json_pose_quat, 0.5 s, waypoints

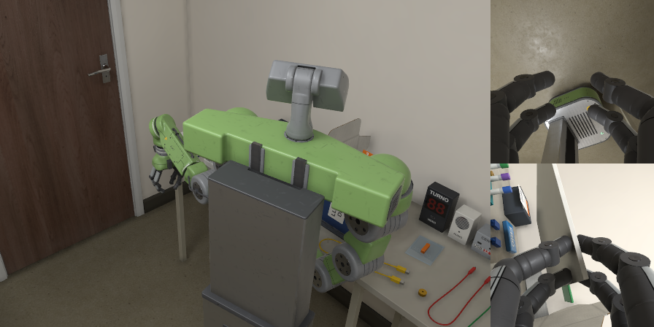R 493 296 179, 89 41 19, -11 -19 97, 0, tips 19 -6 145, 18 8 147, -18 8 147, -18 -7 145. L 234 621 106, 0 0 -100, 90 -44 0, 33, tips 18 25 147, 18 -25 147, -18 -25 147, -18 25 147. Base. Camera -864 -425 1198, 70 45 -55, 55 -83 2
{"right": {"position": [0.493, 0.296, 0.179], "rotation": [0.373, 0.378, 0.514, 0.673], "gripper": 0.000, "thumb": [0.019, -0.006, 0.145], "index": [0.018, 0.008, 0.147], "middle": [-0.018, 0.008, 0.147], "ring": [-0.018, -0.007, 0.145]}, "left": {"position": [0.234, 0.621, 0.106], "rotation": [0.001, -0.849, -0.529, 0.001], "gripper": 0.033, "thumb": [0.018, 0.025, 0.147], "index": [0.018, -0.025, 0.147], "middle": [-0.018, -0.025, 0.147], "ring": [-0.018, 0.025, 0.147]}, "base": [0.000, 0.000, 0.000]}

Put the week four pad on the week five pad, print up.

{"right": {"position": [0.492, 0.297, 0.181], "rotation": [0.375, 0.376, 0.512, 0.676], "thumb": [0.019, 0.015, 0.134], "index": [0.018, -0.031, 0.117], "middle": [-0.018, -0.031, 0.117], "ring": [-0.018, 0.025, 0.124]}, "left": {"position": [0.234, 0.622, 0.106], "gripper": 0.034}, "base": [0.013, 0.048, 0.000]}
